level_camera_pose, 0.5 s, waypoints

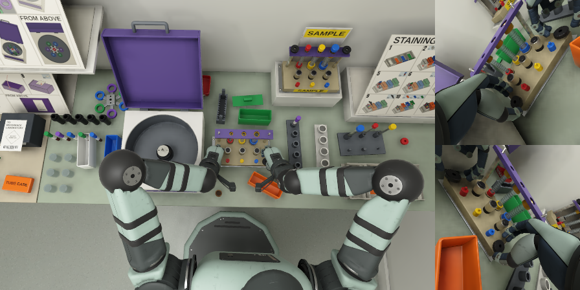R 172 979 189, -1 100 0, -19 0 98, 34, tips 13 16 104, 20 62 105, 5 63 105, -8 34 55. L 0 978 193, 2 100 0, -23 0 -97, 35, tips 13 -16 105, 20 -63 105, 5 -63 106, -8 -34 55. Base. Camera 1036, 0 97 25, 100 0 0
R543745297499600500481500598034t500500500i500500500m500500500r500500500 L500745298502600500477500403035t500500500i500500500m500500500r500500500 B500500500

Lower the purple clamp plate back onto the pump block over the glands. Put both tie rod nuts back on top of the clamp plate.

R543748297499600500481500598034i500501500 L500748298501600500477500403033t500499500i500501500m500501500r500500499
